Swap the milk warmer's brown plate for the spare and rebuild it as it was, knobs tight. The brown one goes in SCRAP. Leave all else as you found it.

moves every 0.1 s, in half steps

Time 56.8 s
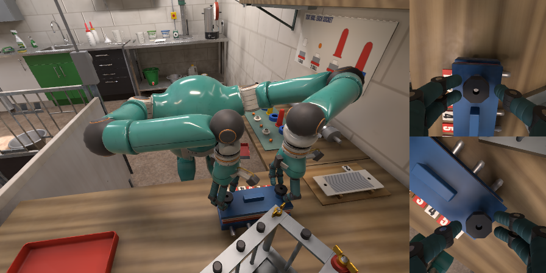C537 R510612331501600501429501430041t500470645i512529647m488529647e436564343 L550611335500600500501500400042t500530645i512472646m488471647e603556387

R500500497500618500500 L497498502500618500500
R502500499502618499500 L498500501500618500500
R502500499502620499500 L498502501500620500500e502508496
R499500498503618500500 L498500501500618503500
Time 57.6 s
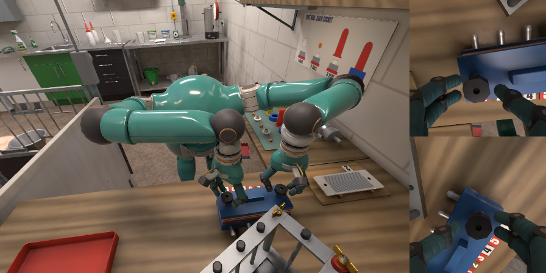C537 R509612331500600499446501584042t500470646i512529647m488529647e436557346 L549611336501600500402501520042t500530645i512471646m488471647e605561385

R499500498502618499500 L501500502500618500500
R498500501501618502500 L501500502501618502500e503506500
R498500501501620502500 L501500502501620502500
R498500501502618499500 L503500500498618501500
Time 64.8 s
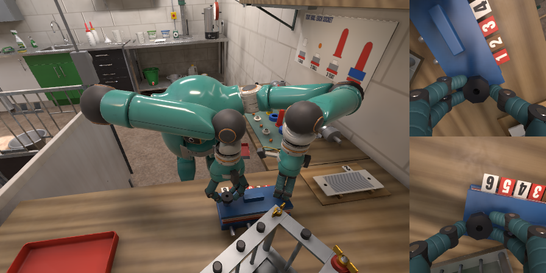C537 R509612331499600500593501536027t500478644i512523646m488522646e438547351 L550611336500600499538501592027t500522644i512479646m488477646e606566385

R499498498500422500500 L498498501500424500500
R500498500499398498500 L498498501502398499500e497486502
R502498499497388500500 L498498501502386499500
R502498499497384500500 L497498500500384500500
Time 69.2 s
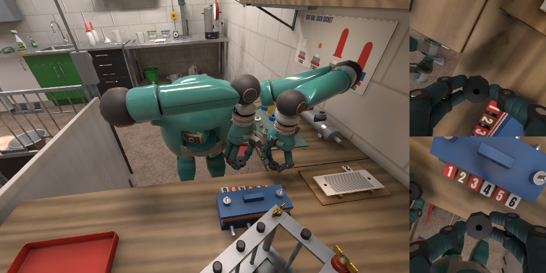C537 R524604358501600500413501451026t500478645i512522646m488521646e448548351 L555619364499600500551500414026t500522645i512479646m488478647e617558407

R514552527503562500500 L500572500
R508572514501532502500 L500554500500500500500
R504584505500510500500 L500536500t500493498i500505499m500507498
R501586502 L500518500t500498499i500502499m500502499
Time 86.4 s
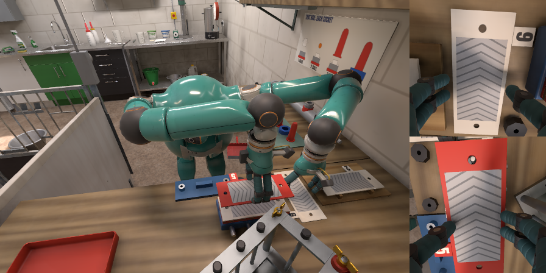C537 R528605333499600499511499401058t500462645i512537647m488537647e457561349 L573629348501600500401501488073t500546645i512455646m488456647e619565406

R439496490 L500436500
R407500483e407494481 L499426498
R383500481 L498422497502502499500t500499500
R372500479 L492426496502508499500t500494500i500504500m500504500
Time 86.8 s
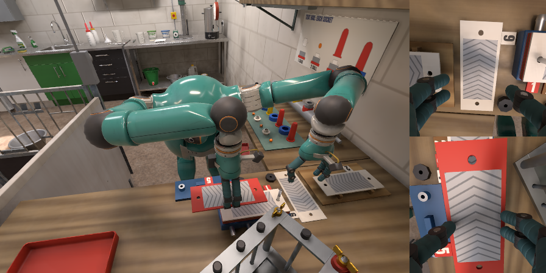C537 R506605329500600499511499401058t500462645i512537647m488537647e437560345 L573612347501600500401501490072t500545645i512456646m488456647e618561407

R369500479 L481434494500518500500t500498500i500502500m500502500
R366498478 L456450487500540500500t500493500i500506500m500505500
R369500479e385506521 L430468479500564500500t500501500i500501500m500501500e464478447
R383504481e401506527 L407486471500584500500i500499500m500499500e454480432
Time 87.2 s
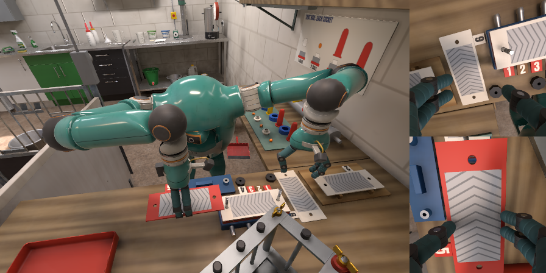C537 R477605324500600499511499401058t500462645i512537647m488537647e410562347 L561602344501600500404501526064t500541645i512459646m488459647e613557399

R404510483e420510526 L395502467500596500500i500498500e445488424
R436524490 L392510467501600502500m500499500e438496421
R464538494 L392512467500602503500e435504424
R485548496 L398514468500598503500e431508429
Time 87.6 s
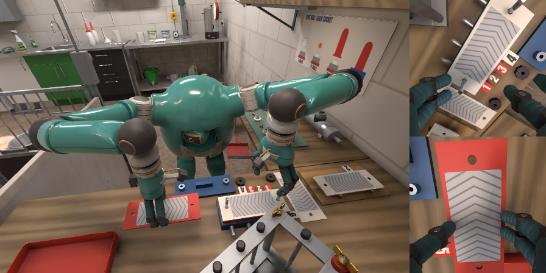C537 R465611322500600500511500401058t500462645i512537647m488537647e397565351 L537604337501600500448501585068t500543645i512458646m488458647e599556382

R496548498 L407514471500588503500e433510438
R502540499 L430510479501564502500e450508457
R501528502 L456506487500540500500
R501514502 L482504496498518501500
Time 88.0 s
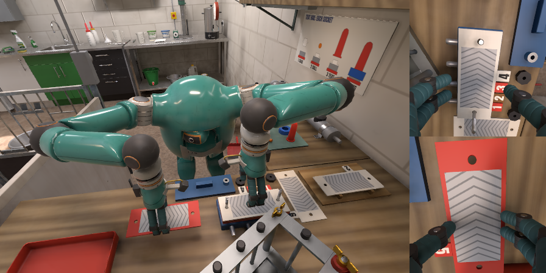C537 R464619322499600500511500401058t500462645i512537647m488537647e396569350 L525606333501600500486500599068t500543645i512458646m488458647e587557372

hold
hold
L502500499500500500500
hold
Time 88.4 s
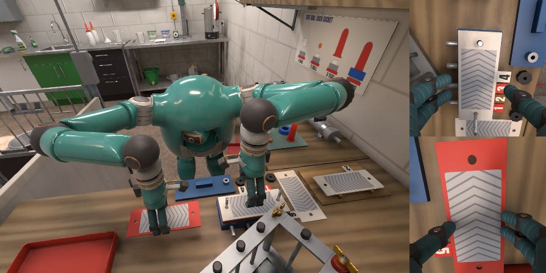C537 R464619322499600500511500401058t500462645i512537647m488537647e396569350 L524606332500600500489500599068t500543645i512458646m488458647e587558372

L500500500
hold
R500494500 L506510501
R500490500 L510520500
R500498500497500500500 L516534501
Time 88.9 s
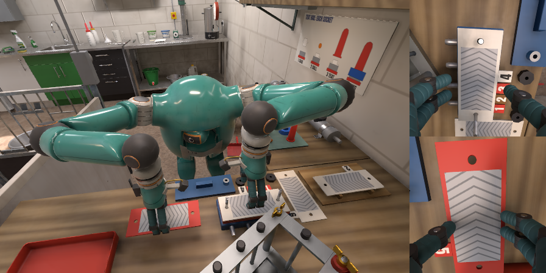C537 R464618322499600500511500401058t500462645i512537647m488537647e396569350 L525608332500600500489500599068t500543645i512458646m488458647e588559372

R500512500 L521546502
R500530500500500500500 L526552501499500498500
R501542502 L524550502
R500550500 L518538502
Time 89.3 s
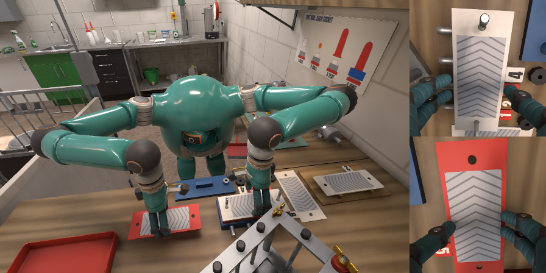C537 R464624322499600499511499401058t500462645i512537647m488537647e395571350 L530619333501600499489501599068t500543645i512458646m488458647e593564373

R500550500 L513526501498500501500t500496500i500504500m500504500
R500540500 L506514501t500493500i500507500m500507500
R500528500 L503504500t500491500
R500514500t500524494i500481496m500481496 Lt500479497i500516498m500516498
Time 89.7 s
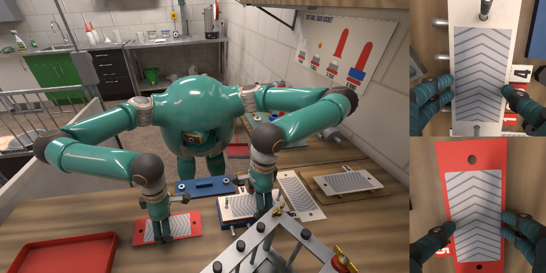C537 R464633322500600499511499401058t500462645i512537647m488537647e395576349 L532622333500600498489502599060t500538645i512462646m488461647e595566374

R500504500t500507499i500496499m500496499 Lt500468491i500525495m500525495
Rt500494500i500506500m500505500 Lt500466489i500526494m500526494
Rt500492500i500507500m500507500
Rt500490500i500508500m500508500
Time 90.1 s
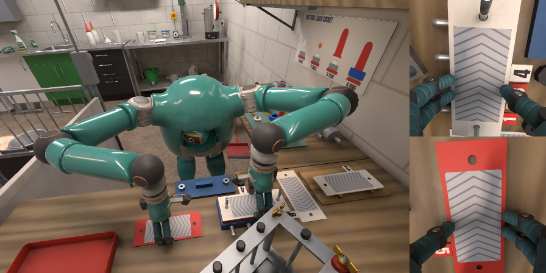C537 R464633322500600499511499401064t500459645i512541647m488541647e395576349 L532622333500600498489502599058t500538645i512462646m488463647e595566374

Rt500492500i500504500m500504500
Ri500501500
Rt500501500
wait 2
L500500500
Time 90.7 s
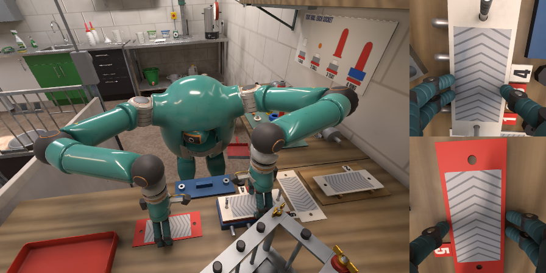C537 R464633322500600499511499401073t500454645i512545647m488545647e394576349 L532622333500600498489502599058t500538645i512462646m488462647e595566374

R500498500 L500494500
R500488500 L500486500
R500472500 L500474500
R500452500e504474505 L500462500e496478505
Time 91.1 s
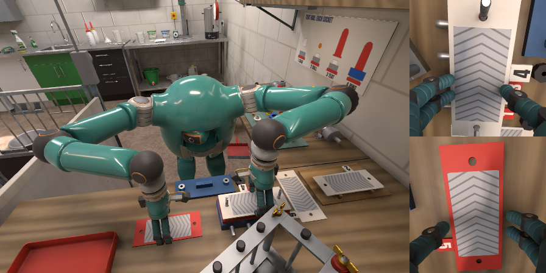C537 R464631322499600499511499401073t500454645i512545647m488545647e395575349 L532619333500600498489502599058t500538645i512462647m488462647e595564374

R500436500e506464505 L500450500
R500424500 L500444500
R503422500 L500446500
R514424502t500507500i500495500m500495500 L499456498
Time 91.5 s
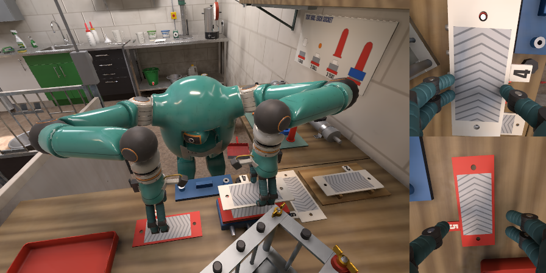C537 R465615322500600499511499401073t500454645i512545647m488545647e396567350 L532608333500600499489502599058t500538645i512462647m488462647e593560375

R529434506t500502500i500498500m500498500 L500468500500498500500
R559450510t500509499i500493499m500493499 L512482506500486500500
R589470515t500499500i500501500m500500499 L528492512500470500500
R612488518i500501500m500501500e597482477 L555498522500444500500e540490538
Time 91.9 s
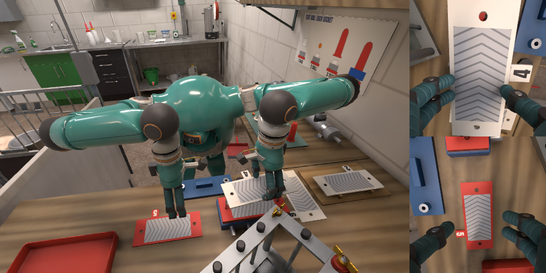C537 R480603325499600499511499401063t500460645i512541646m488540646e408562347 L536603335500600499472501596058t500538645i512462647m488462647e595558378

R620500519501500502500e606486480 L574500531500420500500e554488557
R624506522e615492486 L586500537500406500500
R626510520e614500494 L592500539502400499500
R626510520e620502502 L595498540502396499500
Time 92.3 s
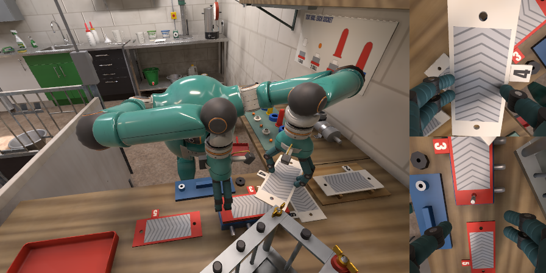C537 R507605329498600500511500401067t500457645i512542646m488542647e433560344 L555603343501600499416501554058t500538645i512462647m488462647e607556392

R624512522e615502513 L591502538500398500500
R614510519e611502521 L579506534500410500500
R602508515e603506527 L564514528502426499500
R574508511e575504525 L540528518502454499500
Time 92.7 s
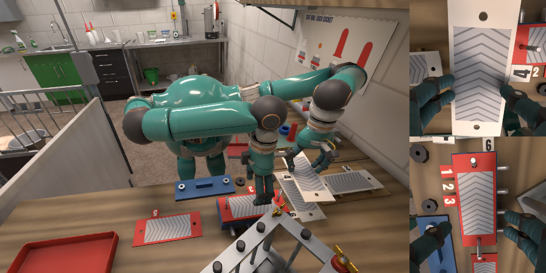C537 R531607333498600499511500401067t500457645i512542646m488542647e458561349 L571606350501600500400501494058t500538645i512462647m488462647e617558406

R545506507502500499500 L520540508500478500500
R518500502 L505544504
L501546502
R500500500 L500538500
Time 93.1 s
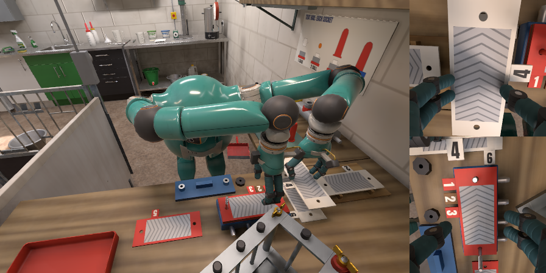C537 R535607334499600500511500401067t500457645i512542646m488542647e464561351 L573616350501600500401501489058t500538645i512462647m488462647e619562409

L499526498
L498512501
hold
hold
hold
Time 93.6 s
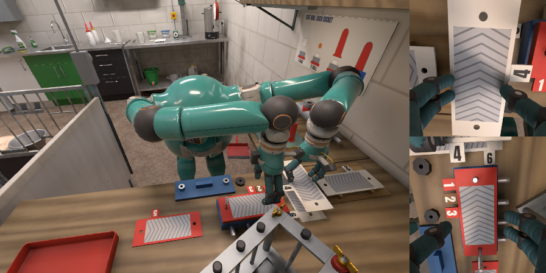C537 R535607334499600500511500401067t500457645i512542646m488542647e464562351 L573618351501600500401501489058t500538645i512462647m488462647e619562409

R496506501 L500494497
R492516499 L500492497499498498500
R488528497 L499508498
R485534496499500498500 L498528501500500500500
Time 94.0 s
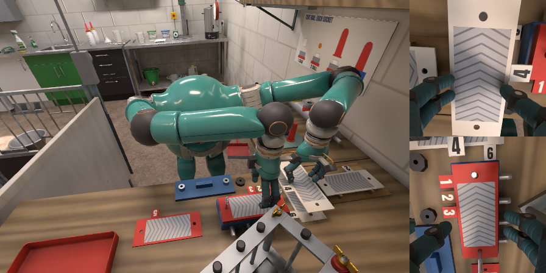C537 R533612333499600500511500401067t500457645i512542646m488542647e462563350 L573619350502600499401501489058t500538645i512462647m488462647e619562409

R483540497 L500546500
R480544497 L501554502
R480544497498500501500 L500550503
R482540498 L498536501t500467490
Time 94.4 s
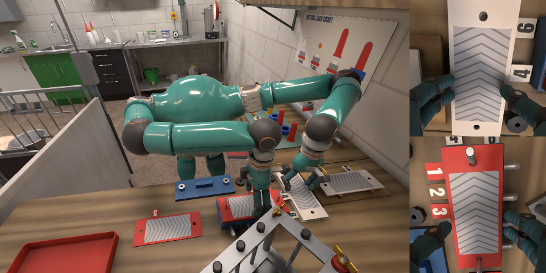C537 R529620333499600499511499401067t500457645i512542646m488542647e456568346 L573629350501600500401501489058t500538645i512462647m488462647e620565408

R486528498 L500518500t500476494i500518497m500518497
R492518499t500504500i500496500m500496500 L500506500t500494499i500504499m500504499
R497510500t500507500i500493500m500493500 Lt500506500i500495500m500495500
Rt500509499 Lt500508500i500493500m500493500
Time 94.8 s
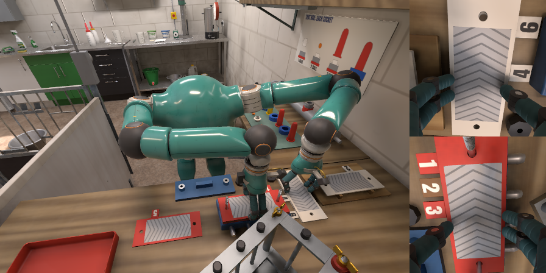C537 R527624333499600499511499401061t500461645i512538646m488539647e454570345 L573631350501600500401501489061t500539645i512461646m488461647e620566408

Rt500521496i500484498m500484498 Lt500510500i500492500m500492500
Rt500532490i500475494m500475494 Lt500508500i500496500m500496500
Rt500534489i500473494m500473494 Lt500504500i500499500m500499500
Lt500499500
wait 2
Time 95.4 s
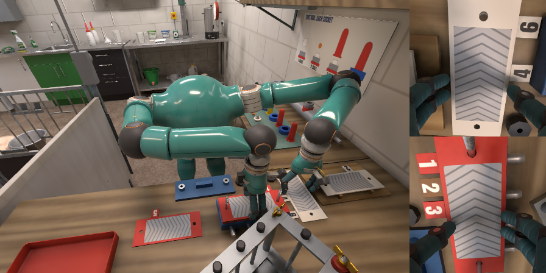C537 R527624333499600498511498401058t500462645i512538647m488538647e454570345 L573631350501600500401501489074t500547645i512455647m488455647e620566408

R500500500 L500488500
R500494500 L500474500
R500484500 L500456500
R500472500 L502444499
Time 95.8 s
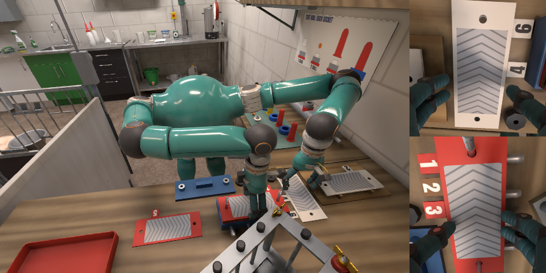C537 R527623333499600499511499401058t500462645i512538647m488538647e454569345 L573626350501600500401501489073t500546645i512455647m488455647e620565408

R500456500 L506438498500506500500e496478508
R500444500 L516442501500518500500e498484511
R500440500 L534454503500540500500t500494500i500505500m500505500e505494521
R500442500 L552472504500564500500t500497500i500502500m500502500
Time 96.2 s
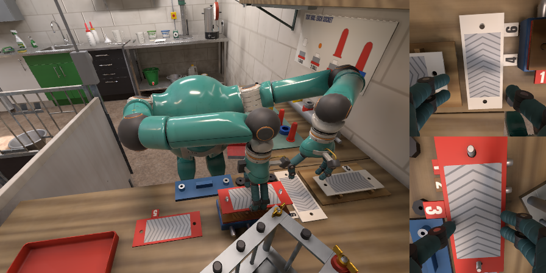C537 R527612333499600499511499401058t500462645i512538647m488538647e455563347 L577613350501600499400501505071t500545645i512456647m488456647e620562412

R500454500 L567486504500582500500t500491500i500507500m500507500
R496468501 L577496504500592500500t500501500i500499500m500499500
R476484498 L580500504501596502500i500499500m500499500
R455494493 L580500504500598500500
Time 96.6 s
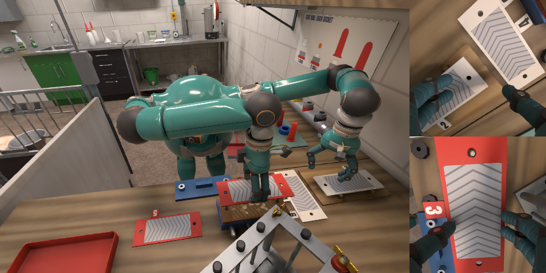C537 R526605333499600499511499401058t500462645i512538647m488538647e454560348 L590612351500600499418501558064t500541645i512459647m488459647e623564420

R423500486 L574500503500596500500
R391500482 L572500505500592500500
R372500479e374500490 L557500503499572498500
R367500480e372500501 L536500501499546498500
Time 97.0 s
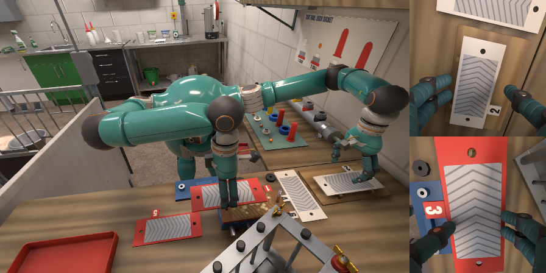C537 R504604329499600499511499401058t500462645i512538647m488538647e432560344 L608612352499600499478501598068t500543645i512458647m488458647e624566425

R364500479e372506511 L517500500502524499500
R366500478e381508519 L506500501
R376504478500500500500 L500500500
R391506482
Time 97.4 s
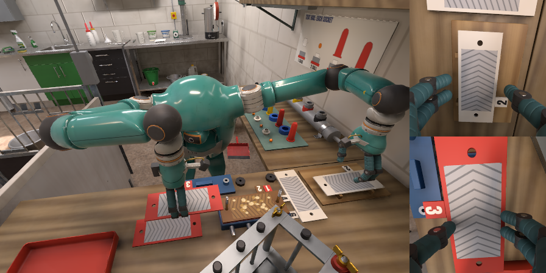C537 R478605325500600499511499401058t500462645i512538647m488538647e405562348 L610612353500600500489500599068t500543645i512458647m488458647e624566425

R422520487
R453536492
R478548496
R493552497
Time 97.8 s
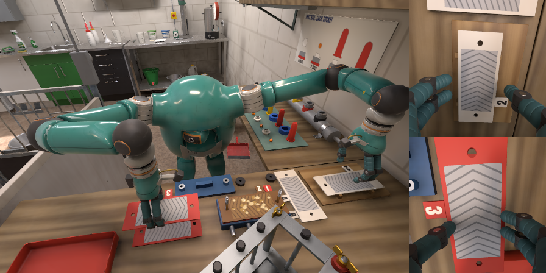C537 R462612322500600499511499401058t500462645i512538647m488538647e395567351 L610612353500600500488500599068t500543645i512458647m488458647e624566425

R500544500
R502532499
R502516499
R501506502
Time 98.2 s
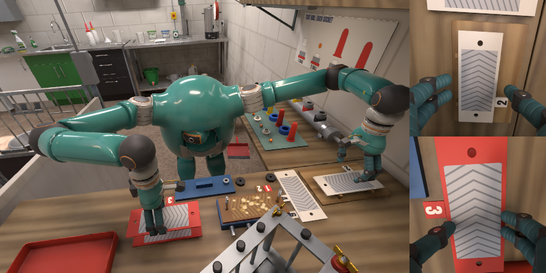C537 R462619322499600499511499401058t500462645i512538647m488538647e394570351 L610612352500600500488500599068t500543645i512458647m488458647e624566425

hold
R500498500
hold
hold
R500494500
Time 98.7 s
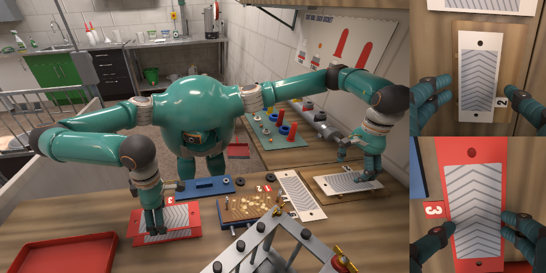C537 R462619322499600499511499401058t500462645i512538647m488538647e394570351 L610612352500600500488500599068t500543645i512458647m488458647e624566425

R500492500
R500506500e497498502
R500528500e496506501
R500546500e496516498
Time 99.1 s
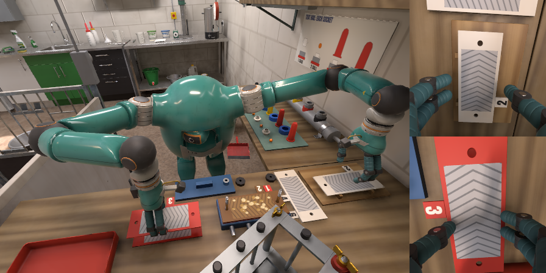C537 R463620322500600499511499401058t500462645i512538647m488538647e394570351 L610612353500600500488500599068t500543645i512458647m488458647e624566425

R500554500e499520496
R500550500
R500538500t500533490i500474494m500474494
R500520500t500524494i500481496m500481496
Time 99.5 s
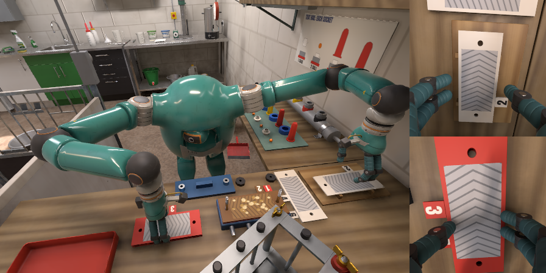C537 R462632322499600499511499401058t500462645i512538647m488538647e393574350 L610612352500600500488500599068t500543645i512458647m488458647e624566425

Rt500507499i500495499m500495499
Rt500494500i500506500m500505500
Rt500492500i500507500m500507500
Rt500490500i500508500m500508500
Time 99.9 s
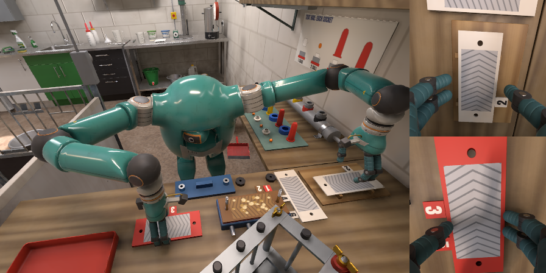C537 R462632322499600499511499401068t500457645i512542647m488542647e393575350 L610612353500600500488500599068t500543645i512458647m488458647e624566425

Rt500492500i500504500m500504500
Ri500501500
Rt500500501
Rt500502500
Rt500503500
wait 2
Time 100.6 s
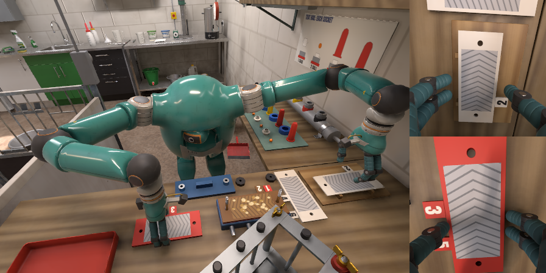C537 R462632322500600499511499401073t500454645i512545647m488545647e393575350 L610612352500600500488500599068t500543645i512458647m488458647e624566425

R500488500
R500472500
R500452500t500506500i500495500m500495500
R501436502t500502500i500498500m500498500
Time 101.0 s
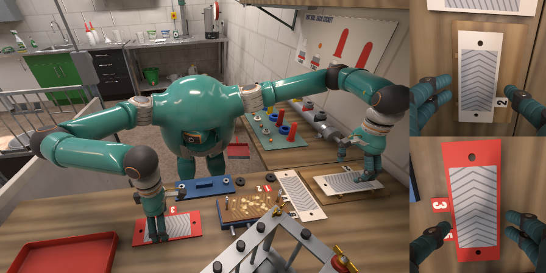C537 R462625322500600499511499401068t500457645i512543647m488543647e393572350 L610612352500600500488500599068t500543645i512458647m488458647e624566425

R501426502t500508500i500494500m500493500
R503420500t500499500i500501500m500501500
R517426503i500501500m500501500e526462498
R536436506
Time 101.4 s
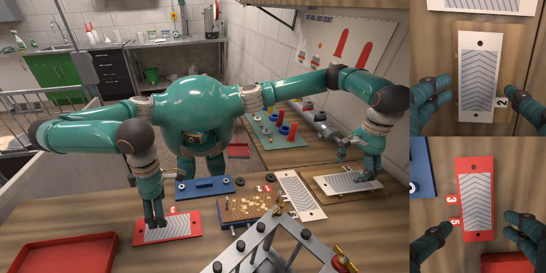C537 R465608322500600499511499401067t500458645i512542647m488542647e396565351 L610612353500600500488500599068t500543645i512458647m488458647e624566425

R568456513
R598474516
R614492519
R622502518e608488479
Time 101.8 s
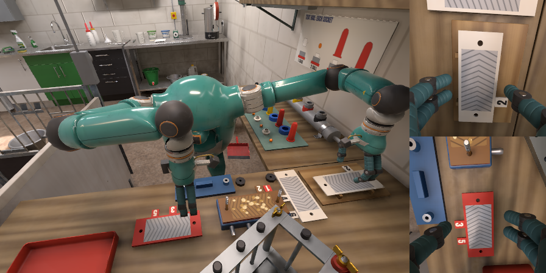C537 R487604326499600499511499401068t500457645i512542647m488542647e413561346 L610612352500600500488500599068t500543645i512458647m488458647e624566425

R624508519500500500500e614488487
R626508520
R626510520502498499500
R623510520
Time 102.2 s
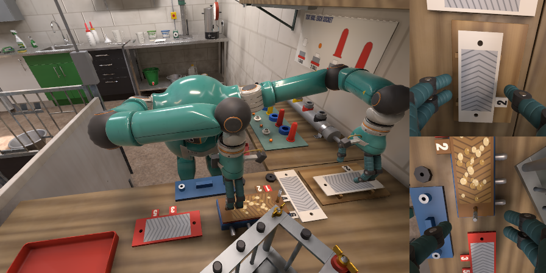C537 R514605330499600500512500401068t500457645i512542647m488542647e439560345 L610612352500600500488500599068t500543645i512458647m488458647e624566425

R614510519500500500500
R601508516
R573506512
R545504507
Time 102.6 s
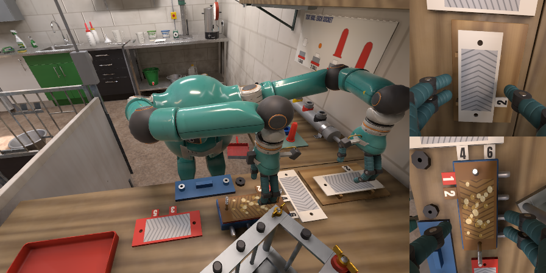C537 R533607334498600500512500401068t500457645i512542647m488542647e461561350 L610612353500600500488500599068t500543645i512458647m488458647e624566425

R521502502
hold
hold
hold
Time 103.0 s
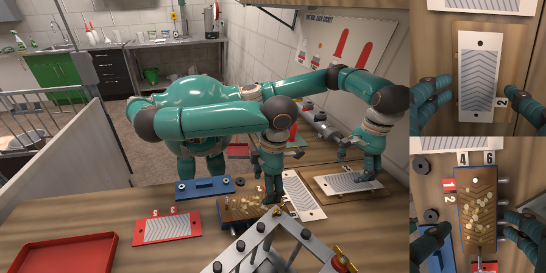C537 R535607334499600499512500401068t500457645i512542647m488542647e464562351 L610612352500600500488500599068t500543645i512458647m488458647e624566425

R497508500
R494516499
R492528499
R490536497
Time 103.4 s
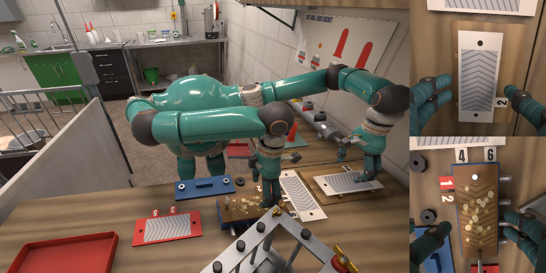C537 R534612334499600499512499401068t500457645i512542647m488542647e462563350 L610612353500600500488500599068t500543645i512458647m488458647e624566425

R488544497
R486548498499500498500
R487546499
R489540498
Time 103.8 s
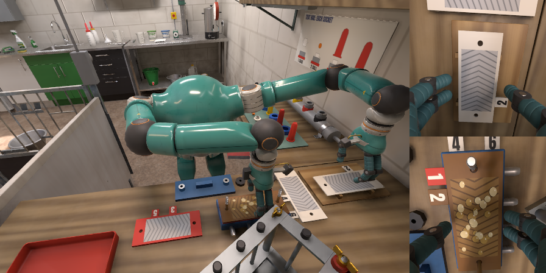C537 R531622333500600499512499401068t500457645i512542647m488542647e458568347 L610612352500600500488500599068t500543645i512458647m488458647e624566425

R492532499
R494520499t500504500i500496500m500496500
R497510500t500511500i500489500m500489500
Rt500510499i500493499m500493499
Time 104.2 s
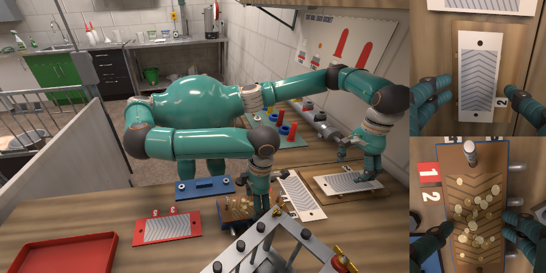C537 R530625333500600499512499401058t500462645i512538647m488538647e456571345 L610612353500600500488500599068t500543645i512458647m488458647e624566425

Rt500522495i500483497m500483497
Rt500533490i500474494m500474494
Rt500533489m500473494
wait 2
R500500500500500500500
R500494500
R500484500
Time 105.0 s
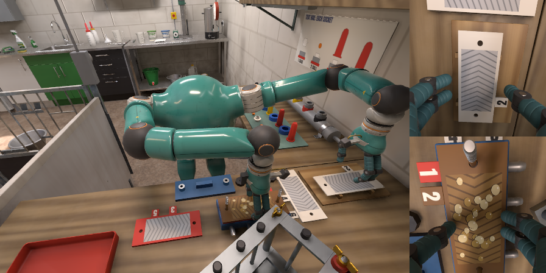C537 R530625333500600498512498401058t500463645i512538647m488538647e456571346 L610612352500600500488500599068t500543645i512458647m488458647e624566425

R500474500
R500460500
R500446500
R498438501
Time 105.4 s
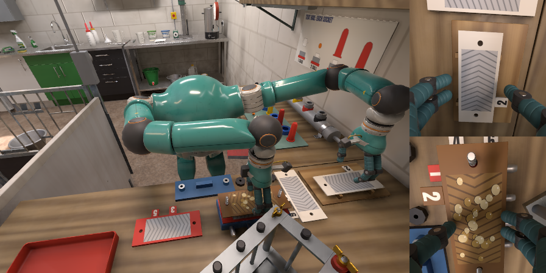C537 R530618333500600498512498401058t500463645i512538647m488538647e457566347 L610612352500600500488500599068t500543645i512458647m488458647e624566425

R498440501e502464513
R500450500
R494460499
R476476498
